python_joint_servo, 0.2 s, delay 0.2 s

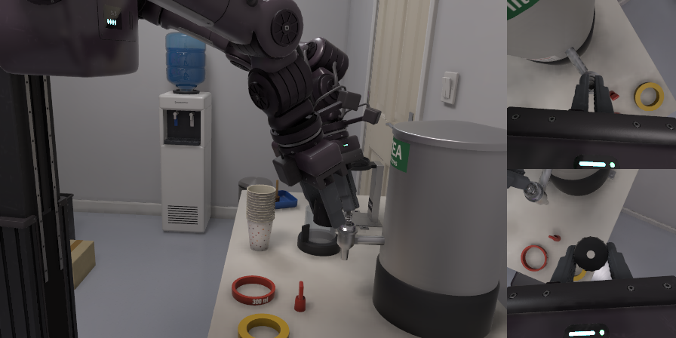R joints 91 58 -110 102 -46 -7 -82, 554 -223 248, 36 24 -90, 55 -84 0, 40. L joints 66 8 -76 64 -61 -32 -83, 602 -60 208, 34 -21 -92, -54 -84 0, 6. Torso joints 900. Base. Camera 528 -835 475, -14 96 -26, 99 15 3
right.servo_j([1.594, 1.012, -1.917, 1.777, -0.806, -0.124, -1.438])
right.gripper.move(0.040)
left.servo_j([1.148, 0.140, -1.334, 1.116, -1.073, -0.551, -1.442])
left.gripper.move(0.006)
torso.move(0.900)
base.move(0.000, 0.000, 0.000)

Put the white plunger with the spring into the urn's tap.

right.servo_j([1.594, 1.010, -1.917, 1.774, -0.805, -0.123, -1.438])
right.gripper.move(0.030)
left.servo_j([1.142, 0.136, -1.342, 1.103, -1.055, -0.549, -1.454])
left.gripper.move(0.000)
